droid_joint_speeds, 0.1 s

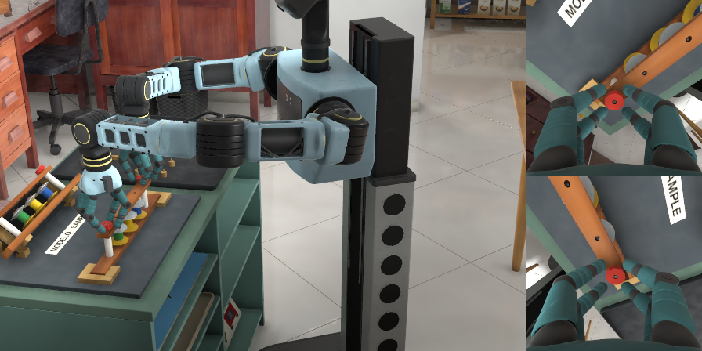R joints 78 37 -71 104 83 -104 117, 454 -124 113, -1 0 -100, 61 -79 0, 21, tips 18 -18 131, 19 19 131, -19 18 131, -19 -18 131. L joints 102 18 -104 68 -76 85 -111, 562 86 112, 0 0 -100, -93 -36 0, 21, tips 18 19 131, 19 -18 131, -19 -18 131, -19 19 131. Torso joints 600. Base. Camera 603 1657 947, -22 -87 -43, -97 26 -2

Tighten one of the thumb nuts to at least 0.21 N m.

[0.08, 0.01, -0.11, -0.01, 0.04, 0.06, -2.05, 0.84, 0.000, 0.000, 0.000, 0.000, 0.000, 0.000, 0.000, 0.000, 0.000, 0.000, 0.000, 0.000, 0.07, 0.01, -0.10, 0.05, 0.07, -0.07, 2.17, 0.83, 0.000, 0.000, 0.000, 0.000, 0.009, 0.002, 0.000, 0.000, 0.000, 0.000, 0.000, 0.000, -0.001, 0.000, 0.000, 0.00]
